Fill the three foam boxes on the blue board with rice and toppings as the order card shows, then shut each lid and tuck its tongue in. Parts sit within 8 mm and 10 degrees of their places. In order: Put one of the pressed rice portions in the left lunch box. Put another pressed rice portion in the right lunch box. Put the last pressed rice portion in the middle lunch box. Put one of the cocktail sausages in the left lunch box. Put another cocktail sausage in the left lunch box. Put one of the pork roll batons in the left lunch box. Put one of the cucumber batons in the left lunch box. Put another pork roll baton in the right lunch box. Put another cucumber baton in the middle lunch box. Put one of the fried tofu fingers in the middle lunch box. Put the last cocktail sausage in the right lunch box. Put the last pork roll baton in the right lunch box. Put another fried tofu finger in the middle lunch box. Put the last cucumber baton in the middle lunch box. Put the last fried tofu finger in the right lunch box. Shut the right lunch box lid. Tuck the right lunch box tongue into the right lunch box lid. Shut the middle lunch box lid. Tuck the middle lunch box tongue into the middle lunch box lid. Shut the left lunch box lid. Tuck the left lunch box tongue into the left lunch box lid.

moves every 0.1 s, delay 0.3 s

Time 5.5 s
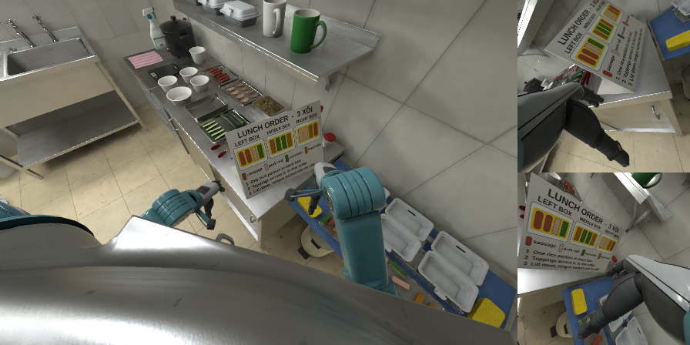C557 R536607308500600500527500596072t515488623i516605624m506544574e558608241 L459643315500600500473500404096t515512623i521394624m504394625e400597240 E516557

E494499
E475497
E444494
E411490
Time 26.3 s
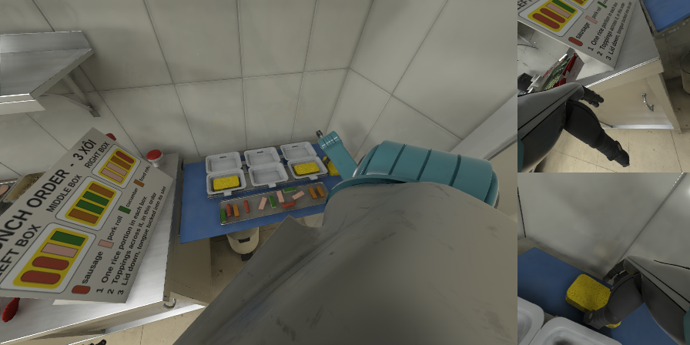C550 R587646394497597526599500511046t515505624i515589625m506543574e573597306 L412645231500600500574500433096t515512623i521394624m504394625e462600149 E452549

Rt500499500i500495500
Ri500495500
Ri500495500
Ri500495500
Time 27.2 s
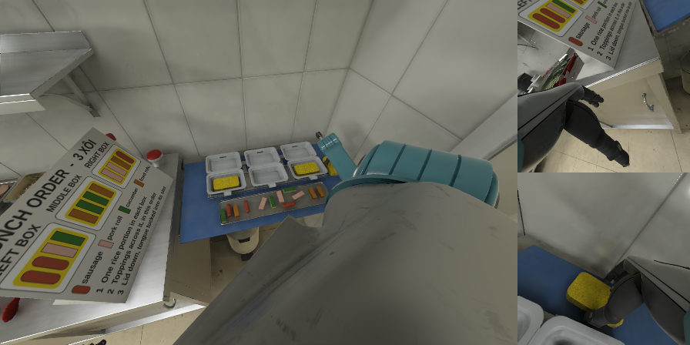C550 R587648394497597526599500511039t515506624i515577625m506543574e573598306 L412645231500600500574500433096t515512623i521394624m504394625e462600149 E452549

Rm500500497
R500500500m500500497
Rm500500497
Rm500500497
hold
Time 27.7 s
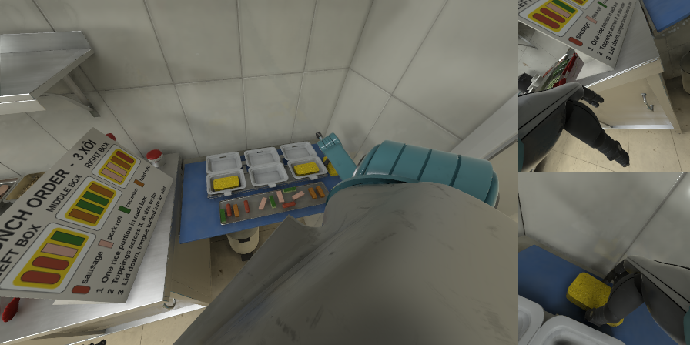C550 R587648394497597526599500511035t515509624i515575625m506543570e573598306 L412645231500600500574500433096t515512623i521394624m504394625e462600149 E452549

Rt501509500i501492499m500500497
hold
Rm500500497
R500498500
R500486500
R499473500501499500500i500492499m500501499e509494500
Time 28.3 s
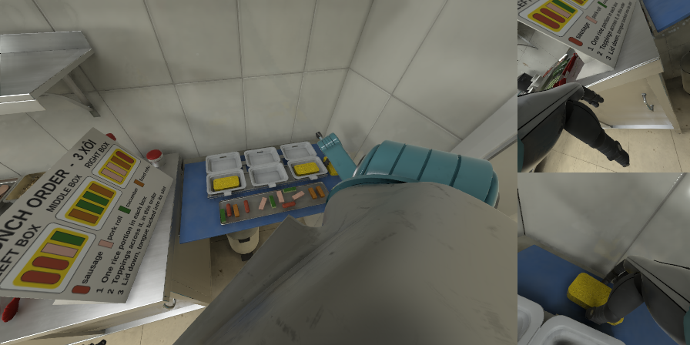C550 R587648394497597526599500511033t515511625i516574625m506543565e573598306 L412645231500600500574500433096t515512623i521394624m504394625e462600149 E452549

R495462499501496500500
R487461496500491500500
R468472493499480500500
R450487489499469500500e512499482
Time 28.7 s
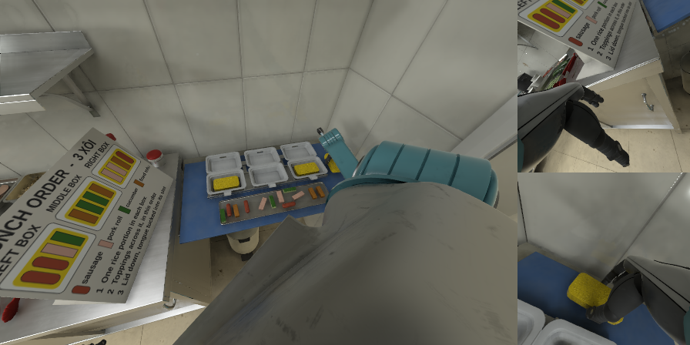C550 R586641393497596526599500512032t516512625i515573625m506544563e574597305 L412645231500600500574500433096t515512623i521394624m504394625e462600149 E452549

R439497487500463500500e514498480
R436499486500460500500
R435500486500459500500
R435500487500459501500
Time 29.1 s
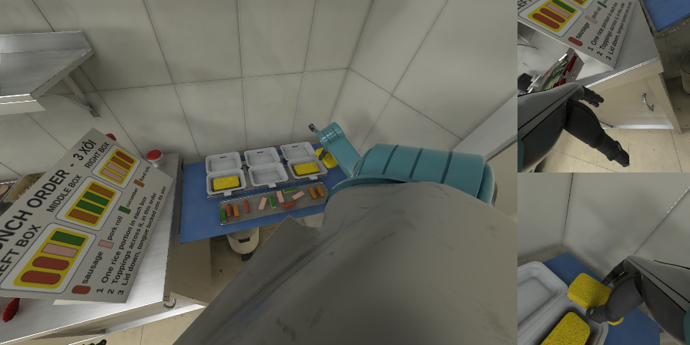C550 R571631390489597523590500544032t516512625i515573625m506544563e579596301 L412645231500600500574500433096t515512623i521394624m504394625e462600149 E452549

R435500487500459501500e511489506
R435500487500459501500e510486515
R435501487499460501500e506485522
R436501488500461501500
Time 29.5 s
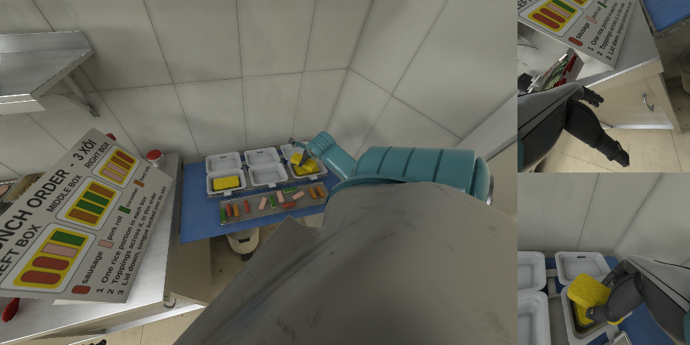C550 R544631384479597514552499586031t516512625i515572625m506544563e584594296 L412645231500600500574500433096t515512623i521394624m504394625e462600149 E452549

R443504490500465501500
R454510492500471501500t500509499i501492499m500501500
R473519496500483501500
R489525499500493501500
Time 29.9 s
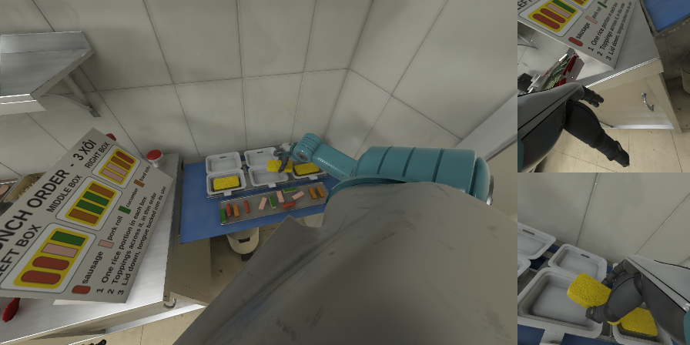C550 R517632378475597500498500600031t516512625i515572625m506544563e586588304 L412645231500600500574500433096t515512623i521394624m504394625e462600149 E452549

R498523500
R500518500
R500515500
R500513501
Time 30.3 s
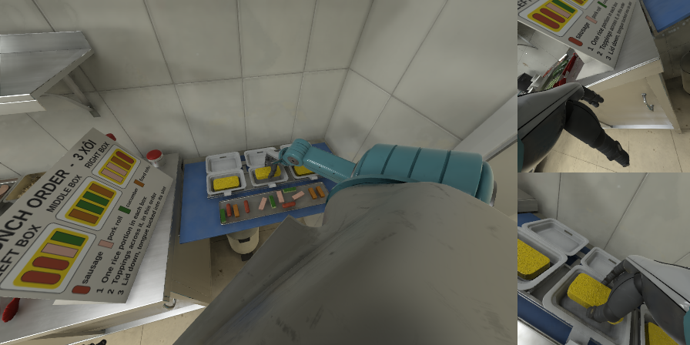C550 R508640376475597494477500597031t516513625i515572626m506545563e583588310 L412645231500600500574500433096t515512623i521394624m504394625e462600149 E452549

R501509500
hold
hold
R500500500
